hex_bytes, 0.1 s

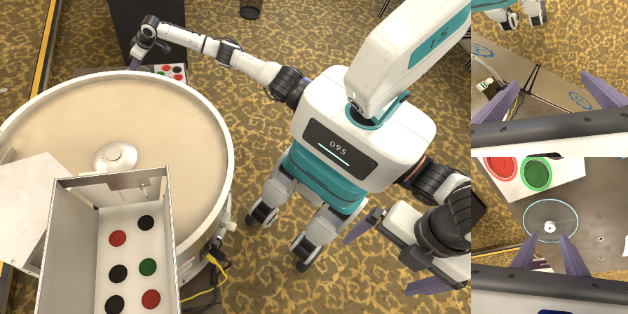R -354 930 1018, -42 90 12, -29 0 -96, 46. L 335 576 137, 0 100 0, 74 0 -67, 128. Base. Camera 975, 8 84 53, 100 -9 0

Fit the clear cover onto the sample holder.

81E7F7833800800800A4F800800800800800800000800800800
